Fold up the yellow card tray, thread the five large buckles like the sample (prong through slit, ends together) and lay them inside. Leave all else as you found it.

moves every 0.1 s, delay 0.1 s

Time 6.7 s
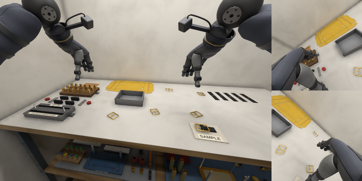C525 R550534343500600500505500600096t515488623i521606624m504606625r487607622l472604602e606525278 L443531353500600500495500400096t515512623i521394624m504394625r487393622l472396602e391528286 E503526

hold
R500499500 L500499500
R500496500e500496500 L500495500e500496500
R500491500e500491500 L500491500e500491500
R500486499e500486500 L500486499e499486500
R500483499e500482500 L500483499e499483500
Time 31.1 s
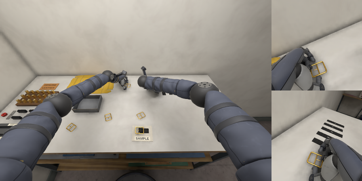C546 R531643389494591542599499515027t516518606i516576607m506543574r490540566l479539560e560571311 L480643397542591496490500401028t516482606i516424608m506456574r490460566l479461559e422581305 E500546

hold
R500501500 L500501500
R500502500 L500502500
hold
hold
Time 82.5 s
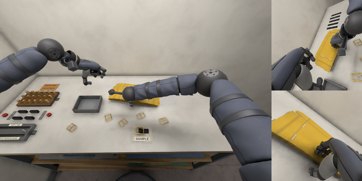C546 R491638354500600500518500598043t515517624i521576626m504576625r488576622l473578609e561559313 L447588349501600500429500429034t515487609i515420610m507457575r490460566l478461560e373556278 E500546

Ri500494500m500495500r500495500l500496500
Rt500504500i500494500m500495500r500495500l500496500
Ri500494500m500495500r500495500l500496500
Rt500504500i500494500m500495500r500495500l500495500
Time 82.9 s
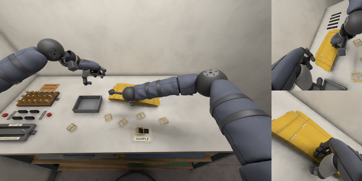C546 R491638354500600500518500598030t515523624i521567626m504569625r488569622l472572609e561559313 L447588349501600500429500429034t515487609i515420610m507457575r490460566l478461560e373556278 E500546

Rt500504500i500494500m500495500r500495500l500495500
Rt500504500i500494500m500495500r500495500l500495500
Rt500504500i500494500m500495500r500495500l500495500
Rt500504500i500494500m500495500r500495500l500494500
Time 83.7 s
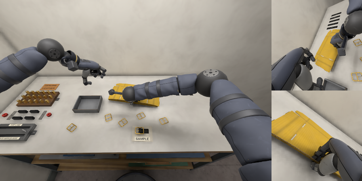C546 R491638354500600500518500598006t515532624i521552626m504555626r488556622l472559609e561559313 L447588349501600500429500429034t515487609i515420610m507457575r490460566l478461560e373556278 E500546

Rt500505500r500495500l500495500
Rt500502499i500497499m500500499r500493500l501493500
Rt500506498i500494498m500499499
Rt501511496i499492497m500498499
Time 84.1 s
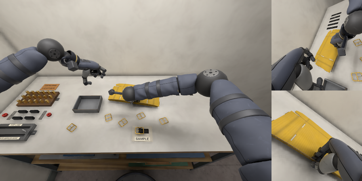C546 R491638354500600500518500598001t515535624i521551626m504552625r488550622l472551610e561559313 L447588349501600500429500429034t515487609i515420610m507457575r490460566l478461560e373556278 E500546

R500500501t501513496i499492497r500498499
R501500503t501513496i499492497m500498500r500497499e500497500
R501500504e500497500
Rm500498499e500499500
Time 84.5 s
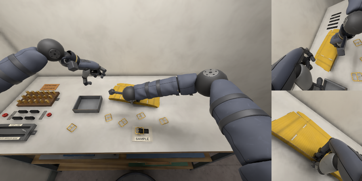C546 R492638355500600500518500598000t515536624i521549625m504550624r487548622l473549610e560559313 L447588349501600500429501429034t515487609i515420610m507457575r490460566l478461560e373556278 E500546

hold
R500500500
hold
R500500499500499500500
R501499497500498500500
R503499493500496500500
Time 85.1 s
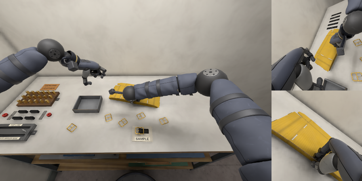C546 R492638355500600500517500599000t515536624i521549625m504550624r487547622l473549610e560558313 L447588349501600500429500429034t515487609i515420610m507457575r490460566l478461560e373556278 E500546

R505500490500494500500
R506500488500493500500
R506500488500492500500
R505500489500493500500
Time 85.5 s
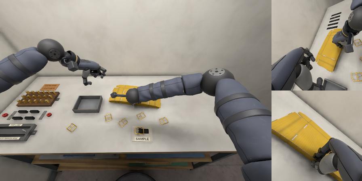C546 R494638351500600501508499600000t515536624i521549625m504549624r487547622l473549610e565558313 L447588349501600500429500429034t515487609i515420610m507457575r490460566l478461560e373556278 E500546

R504500492499496500500
R502500496499497500500
hold
R501500500500500500500
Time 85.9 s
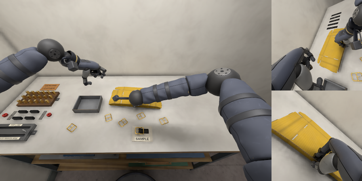C546 R495638348500600500501500600000t515536624i521549625m504549624r487547622l473549610e568557312 L447588349501600500429500429034t515487609i515420610m507457575r490460566l478461560e373556278 E500546

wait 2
Rt500506498i499496499m500499500
Rt501500500i500501500m500499500r500499500
Rt500499500m500502500r500502500l500502500
Rt500498500i500503501m500504500r500504500l500503500
Rt500497499i500504500m500505500r500505500l500504500
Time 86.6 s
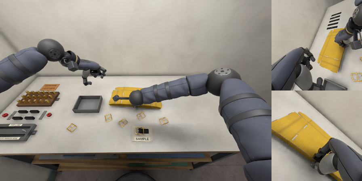C546 R495638348500600500502500600000t516534625i521549625m504549624r487547622l473549609e569557312 L447588349501600500429500429034t515487609i515420610m507457575r490460566l478461560e373556278 E500546

Rt500493499i500512500m500510500r500513501l500512500
Rt500485500i500520500m500518501r500524501l498521500
Rt500489500i500519499r500518499l500518500
Rt500496501l500510500
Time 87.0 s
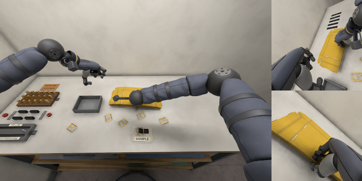C546 R495638348500600500502500600020t515526624i521559626m504562624r487562623l472562610e569557312 L447588349501600500429500429034t515487609i515420610m507457575r490460566l478461560e373556278 E500546

Rt500501500m500503500l501504500
hold
Rm500501500
R500496499e498493501
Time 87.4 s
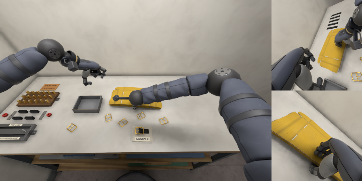C546 R495638348500600500502500600034t515522624i521571625m504571625r487572621l473573610e569557312 L447588349501600500429500429034t515487609i515420610m507457575r490460566l478461560e373556278 E500546

R500490497e501492500
R500483496e502488500
R500477497e505486500
R500475497e504486499
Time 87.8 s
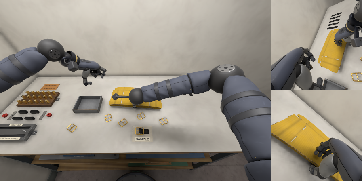C546 R495632347500600500502500600035t515522624i521571625m504571625r487572621l473573610e569553312 L447588349501600500429500429034t515487609i515420610m507457575r490460566l478461560e373555278 E500546

R500473498e503484499
R500480498
R500490499
hold
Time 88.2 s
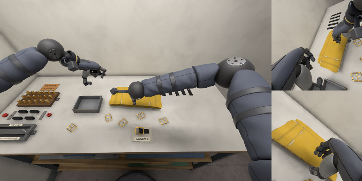C546 R495623346500600500502500600035t515522624i521571625m504571625r487572621l473573610e571547312 L447588349501600500429500429034t515487609i515420610m507457575r490460566l478461560e373556278 E500546

hold
hold
B500500495
B500500483
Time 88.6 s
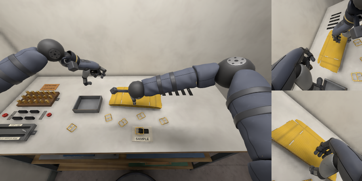C546 R495623346500600500502500600035t515522624i521571625m504571625r487572621l473573610e571547312 L447588349501600500429500429034t515487609i515420610m507457575r490460566l478461560e373556277 E500546

B500500471
R502500500 L503500500 B500500469
B500500480
L500500500
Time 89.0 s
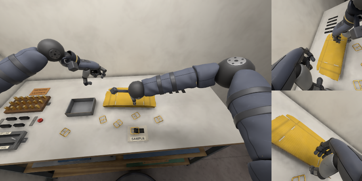C546 R495623346500600500502500600035t515522624i521571625m504571625r487572621l473573610e570547312 L447588348501600500429500429034t515487609i515420610m507457575r490460566l478461560e372556276 E500546

hold
L497500499500500500500
hold
hold
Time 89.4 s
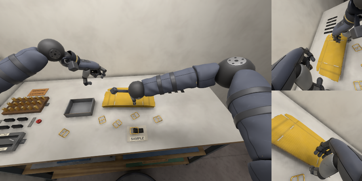C546 R495623346500600500502500600035t515522624i521571625m504571625r487572621l473573610e572547312 L447588349500600500429500429034t515487609i515420610m507457575r490460566l478461560e374556278 E500546

hold
hold
hold
R500497501500494500500t500494500i500507500m500507500r500507500l500507499 L504502506500497500500
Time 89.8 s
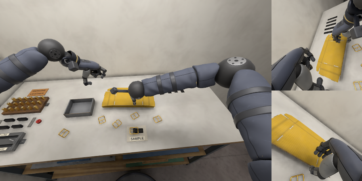C546 R495623346500600500502500600035t515522624i521571625m504571625r487572621l473573610e571547312 L447588349500600500429500429034t515487609i515420610m507457575r490460566l478461560e373556278 E500546

R502495503500486500500t500485500i500515500m500515500r500513500l500516499 L511505514499495501500
R505495506499479500500t500478500i500522500m500518501r500521500l500520497 L518512523499494501500
R507495509498473500500t500480501i500522500m500520501r500519500l500519495e522493493 L522519529499493501500
R507496511499470500500t500485500m500516500r500513500e522491492 L523524530499493501500
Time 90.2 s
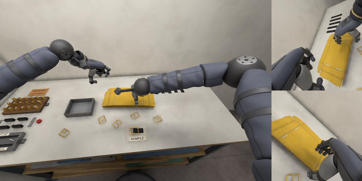C546 R496621348501600499478501598071t515504625i521591626m504588626r487590622l472592608e576546310 L452592356500600498435499424034t515487609i515420610m507457575r490460566l478461560e378557283 E500546

R507497512499470500500r500509500e518493493 L521525530500493501500
R508499512498470500500t500497499l500502499e514494494 L520526529500494501500
R508500512499470500500 L520526528500494501500
R508501512500471499500t500499500 L520527526499494501500
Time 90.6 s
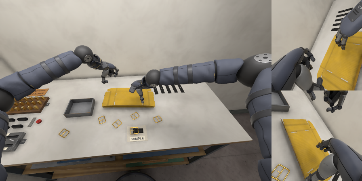C546 R500620353502600497438503578093t515493624i521601625m504601626r487602622l472601604e584542307 L461603369498600497443496418034t515487609i515420610m507457575r490460566l478461560e389560294 E500546

R507501512500473499500 L518525525500495501500
R506503511499473500500 L517526524500495500500
R506505511499472500500 L517528523500495500500
R507508510500471499500 L517530522500495501500
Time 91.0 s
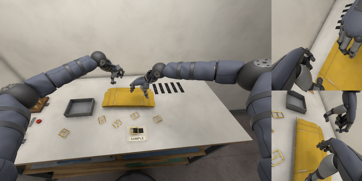C546 R503621358503600498412504547094t515492624i521601625m504601626r487602622l472601604e586546307 L469615380498600495449495414034t515487609i515420610m507457575r490460566l478461560e401565302 E500546

R506511509500470499500 L516532522500494501500
R504512508500473499500 L513530518500494501500e528508509
R502513505500479500500 L508526511500496500500
R501509502501487500500 L503517505500497500500
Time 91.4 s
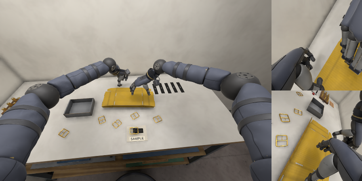C546 R505626362505600499400505508094t515492624i521601625m504601626r487602622l472601604e581559308 L475628388497600494456493410034t515487609i515420610m507457575r490460566l478461560e415570307 E500546

R500504499501494500500
hold
hold
hold
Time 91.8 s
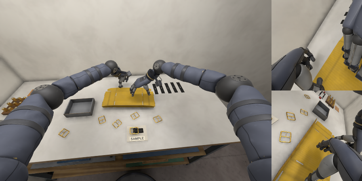C546 R505627362505600500400505500094t515492624i521601625m504601626r487602622l472601604e579562309 L476631389497600493458493409034t515487609i515420610m507457575r490460566l478461560e418572307 E500546

R500500501 L500500501
R500502501 L500503500
R501513501500500499500 L501517500
R502525501e493510501 L500529500
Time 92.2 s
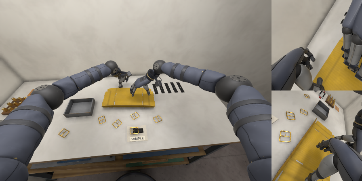C546 R505628362505600500400505500094t515492624i521601625m504601626r487602622l472601604e579562309 L476632389497600494458493409034t515487609i515420610m507457575r490460566l478461560e418572307 E500546

R501525501 L500523500
R501518501 L500508501
R500511500
R500507499
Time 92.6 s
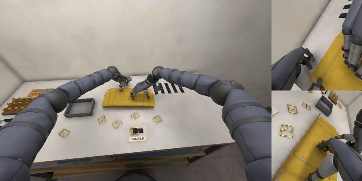C546 R506638363506600500400506500094t515492624i521601625m504601626r487602622l472601604e577567308 L476640389497600493458493409034t515487609i515420610m507457575r490460566l478461560e420576306 E500546

R499507499 L500499499
R500509499
R501512499
R501514500
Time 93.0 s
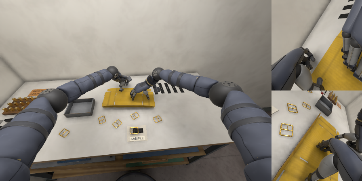C546 R505640363504600501400504500093t515492624i521601625m504600625r487602622l472601604e576569309 L476640389497600494458493409034t515487609i515420610m507457575r490460566l478461560e420576307 E500546

hold
R502513499m499503502
Ri500501500m499504502
hold
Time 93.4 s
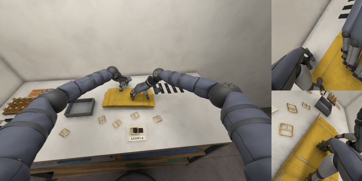C546 R505640364502600501400502500093t515492624i521601625m505599624r487602622l472601604e577570309 L476640389497600494458493409034t515487609i515420610m507457575r490460566l478461560e420576308 E500546

Rm499504502
Rm498505502
R501512499498500495500 L499502503
Rm498505503 L499502504
L499502504
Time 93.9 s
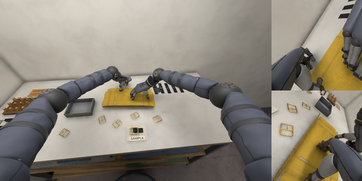C546 R505640364502600501400502501093t515492624i521601625m504600624r487602622l472601604e577570309 L476640389497600494458493409034t515487609i515420610m507457575r490460566l478461560e420576308 E500546

Rm498506502
hold
Rm498507502
R501515500
R501517500498500496500m498508501
R501520499
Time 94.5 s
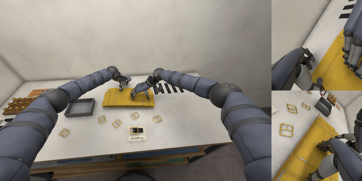C546 R505640364502600501400502500093t515492624i521601625m504599626r487602622l472601604e577570309 L476640390497600494458493409034t515487609i515420610m507457575r490460566l478461560e420576308 E500546

R501523499
R501523499m498509501
R501523499498500494500
Rm497509502
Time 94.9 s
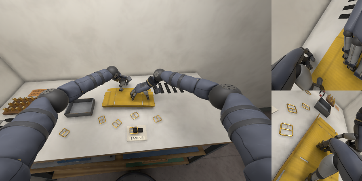C546 R505640365499600502400499501093t515492624i521601625m505600625r487602622l472601604e577571309 L476640390497600494458493409034t515487609i515420610m507457575r490460566l478461560e420576308 E500546

hold
Rm497510502
R501523499
R501525499498499494500
R501526499497499495500m496511502
R501527499497500494500
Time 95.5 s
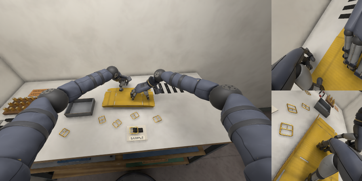C546 R505640365498600503400498500094t515492624i521601625m505599625r487602622l472601604e577572309 L476640390497600494458493409034t515487609i515420610m507457575r490460566l478461560e420576308 E500546

Rm496513501
Rt500502500
Rm496514501
Rt500503500
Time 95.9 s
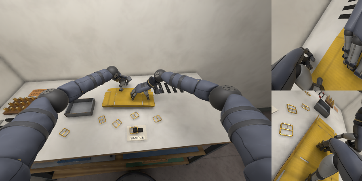C545 R505640365497600502400497500094t515491624i521601625m504599625r487602622l472601604e577572309 L476639390497600494458493409034t515487609i515420610m507457575r490460566l478461560e420577309 E500546

hold
R501528500m496514501 L499506504
Rt500504501 L500511503499501500500
Rm496514500 L500516502
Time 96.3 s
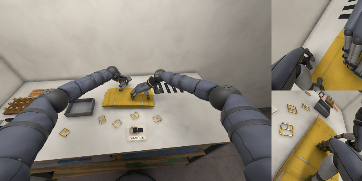C545 R505640365497600502400497500094t515491623i521601625m504599625r487602622l472601604e577572309 L476640390497600494458494409034t515487609i515420610m507457575r490460566l478461560e420577309 E500546

Rt500504502m496515500 L499515503
L498512503
Rt500504501
Rt500504501m495515500 L499506504
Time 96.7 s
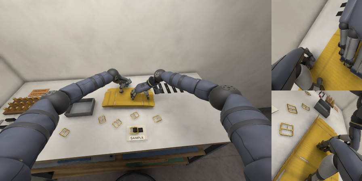C545 R505640365497600502400497500094t515492624i521601625m504600625r487602622l472601604e577572309 L476644389497600494457493410034t515487609i515420610m507457575r490460566l478461560e421579308 E500546

hold
hold
L499506502
L499505499
L498505498
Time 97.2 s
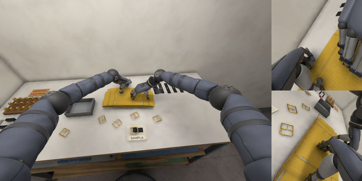C545 R505640365498600502400498500093t515492624i521601625m504600625r487602622l472601604e577572309 L476644389497600494457494410034t515487609i515419610m507457575r490460566l478461560e420579308 E500546

L498504499
L499501500
L499498501i501504500
L499495501i501506499
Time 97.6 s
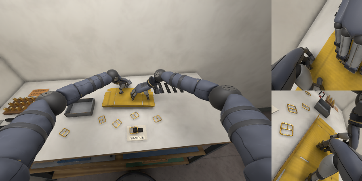C545 R505640365498600502400498500093t515492624i521601625m504600625r487602622l472601604e577572309 L476643387497600494458493410036t515487609i514415611m507457575r490460566l478461560e418579307 E500546

L500494500i501508499
L500494498i502509498
L498495498i500501500
Rm495515500 L498498498i500498500
